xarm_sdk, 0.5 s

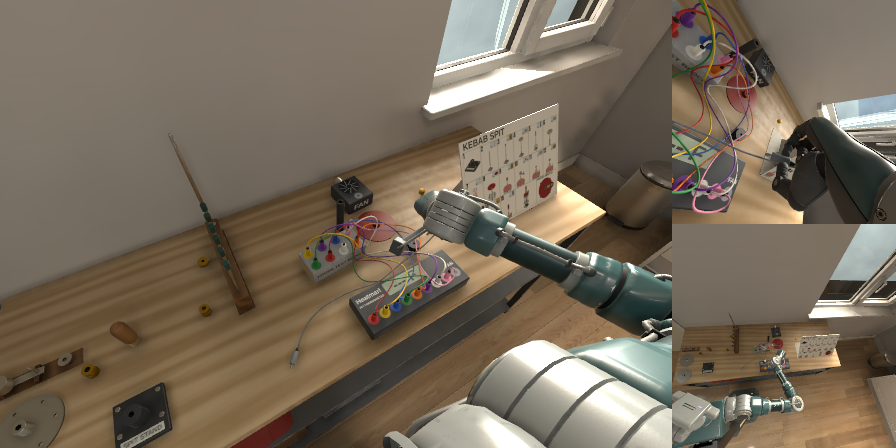R 397 -478 199, -10 -49 -86, 98 -21 1, 2, tips 18 34 106, 19 56 108, 7 45 63, -10 43 55, -22 42 50. Base. Camera 119 -45 741, 57 -33 -76, -51 -86 0
arm.set_servo_cartesian([397.2, -478.1, 199.0, 179.6, 30.1, 77.6])
arm.set_gripper_position(14)
arm.move_thumb(18.2, 34.3, 106.0)
arm.move_index(19.2, 56.5, 107.6)
arm.move_middle(6.7, 45.4, 62.7)
arm.move_ring(-9.9, 43.3, 55.5)
arm.move_little(-21.7, 41.7, 50.4)
base.move(0.0, 0.0, 0.0)

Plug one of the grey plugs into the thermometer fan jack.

arm.set_servo_cartesian([348.3, -548.1, 134.3, 180.4, 50.6, 88.8])
arm.set_gripper_position(0)
arm.move_thumb(19.2, 41.3, 102.4)
arm.move_index(19.7, 49.5, 103.7)
arm.move_middle(6.8, 45.4, 62.7)
arm.move_ring(-10.1, 43.6, 55.3)
arm.move_little(-21.0, 40.9, 51.1)
base.move(-0.1, 0.1, 0.0)
